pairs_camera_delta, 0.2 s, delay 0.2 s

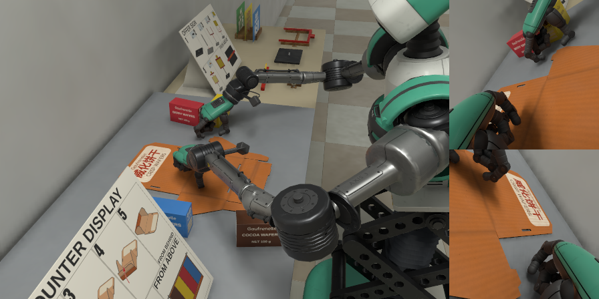R -42 -38 1299, -11 81 57, -91 14 -38, 29, tips 16 17 107, 16 77 108, 6 44 74, -10 40 66, -21 39 60. L -85 70 1120, -11 68 72, 37 70 -61, 31, tips 17 -15 107, 16 -77 108, 6 -44 74, -10 -41 66, -21 -39 60. Base. Camera 683, -1 -83 -55

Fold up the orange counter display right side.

R: position x=-5 y=+9 z=-9 rotation rx=+0.0 ry=+0.1 rz=+0.0 grip=-1 thumb thumb_x=+0 thumb_y=+0 thumb_z=+0 index index_x=+0 index_y=-1 index_z=+0 middle middle_x=+0 middle_y=+0 middle_z=+0 ring ring_x=+0 ring_y=+0 ring_z=+1 little little_x=+0 little_y=+0 little_z=+0 | L: position x=+1 y=+12 z=+6 rotation rx=+0.6 ry=+0.2 rz=-0.2 grip=+3 thumb thumb_x=+0 thumb_y=+5 thumb_z=-1 index index_x=+0 index_y=+0 index_z=+0 middle middle_x=+0 middle_y=+0 middle_z=+0 ring ring_x=+0 ring_y=+0 ring_z=+0 little little_x=+0 little_y=+0 little_z=+0
